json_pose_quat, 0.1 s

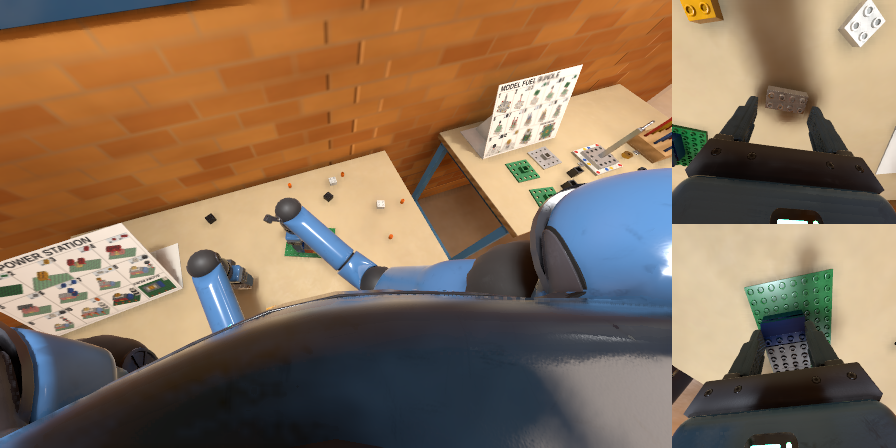R 424 51 802, 0 0 -100, 96 -27 0, 57. L 317 281 797, 0 0 -100, 17 99 0, 70. Base. Camera 90 -13 1582, 42 -9 -90, -22 -98 0
{"right": {"position": [0.424, 0.051, 0.802], "rotation": [0.001, 0.798, 0.603, 0.001], "gripper": 0.057}, "left": {"position": [0.317, 0.281, 0.797], "rotation": [0.001, -0.086, -0.996, 0.001], "gripper": 0.070}, "base": [0.000, 0.000, 0.000]}

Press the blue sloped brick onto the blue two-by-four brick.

{"right": {"position": [0.424, 0.050, 0.800], "gripper": 0.053}, "left": {"position": [0.317, 0.281, 0.796], "rotation": [0.000, -0.086, -0.996, 0.001]}}
